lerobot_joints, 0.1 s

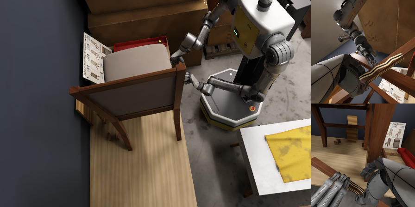R joints 0 29 -37 130 3 -78 83, 476 -149 166, 7 49 -87, 91 -40 -15, 55, tips 13 15 134, 25 86 135, 7 87 135, -11 44 71. L joints -2 7 -51 84 17 38 -45, 497 -80 141, 91 -39 -16, 5 49 -87, 21, tips 16 -35 133, 24 -72 135, 6 -73 135, -11 -73 131. Torso joints 684. Base. Camera 825 748 1598, -6 -44 -90, -93 34 -10
{"right_j1.pos": 0.3, "right_j2.pos": 28.9, "right_j3.pos": -37.2, "right_j4.pos": 129.5, "right_j5.pos": 2.9, "right_j6.pos": -77.7, "right_j7.pos": 83.2, "right_grip.pos": 53, "right_thumb_x.pos": 12.8, "right_thumb_y.pos": 15.5, "right_thumb_z.pos": 133.8, "right_index_x.pos": 25.4, "right_index_y.pos": 85.8, "right_index_z.pos": 135.1, "right_middle_x.pos": 7.2, "right_middle_y.pos": 86.8, "right_middle_z.pos": 135.1, "right_ring_x.pos": -10.8, "right_ring_y.pos": 43.6, "right_ring_z.pos": 70.8, "left_j1.pos": -2.3, "left_j2.pos": 7.1, "left_j3.pos": -51.1, "left_j4.pos": 83.9, "left_j5.pos": 16.5, "left_j6.pos": 37.5, "left_j7.pos": -45.0, "left_grip.pos": 21, "left_thumb_x.pos": 16.0, "left_thumb_y.pos": -34.9, "left_thumb_z.pos": 133.4, "left_index_x.pos": 24.5, "left_index_y.pos": -72.4, "left_index_z.pos": 135.1, "left_middle_x.pos": 6.3, "left_middle_y.pos": -72.8, "left_middle_z.pos": 135.1, "left_ring_x.pos": -11.2, "left_ring_y.pos": -72.9, "left_ring_z.pos": 130.8, "t1.pos": 683.6, "forward.pos": 0.0, "left.pos": 0.0, "turn_left.pos": 0.0}

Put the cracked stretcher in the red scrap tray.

{"right_j1.pos": 0.0, "right_j2.pos": 28.0, "right_j3.pos": -38.7, "right_j4.pos": 126.8, "right_j5.pos": 1.1, "right_j6.pos": -75.3, "right_j7.pos": 83.8, "right_grip.pos": 44, "right_thumb_x.pos": 13.8, "right_thumb_y.pos": 20.1, "right_thumb_z.pos": 133.8, "right_index_x.pos": 25.4, "right_index_y.pos": 80.9, "right_index_z.pos": 135.1, "right_middle_x.pos": 7.3, "right_middle_y.pos": 82.4, "right_middle_z.pos": 135.0, "right_ring_x.pos": -11.3, "right_ring_y.pos": 43.4, "right_ring_z.pos": 70.3, "left_j1.pos": -2.3, "left_j2.pos": 7.1, "left_j3.pos": -51.1, "left_j4.pos": 83.9, "left_j5.pos": 16.6, "left_j6.pos": 37.6, "left_j7.pos": -45.0, "left_grip.pos": 6, "left_thumb_x.pos": 17.0, "left_thumb_y.pos": -76.9, "left_thumb_z.pos": 111.4, "left_index_x.pos": 22.1, "left_index_y.pos": -46.6, "left_index_z.pos": 124.8, "left_middle_x.pos": 5.8, "left_middle_y.pos": -58.2, "left_middle_z.pos": 129.3, "left_ring_x.pos": -11.2, "left_ring_y.pos": -67.1, "left_ring_z.pos": 129.1, "t1.pos": 683.8, "forward.pos": -0.1, "left.pos": 0.0, "turn_left.pos": 0.0}
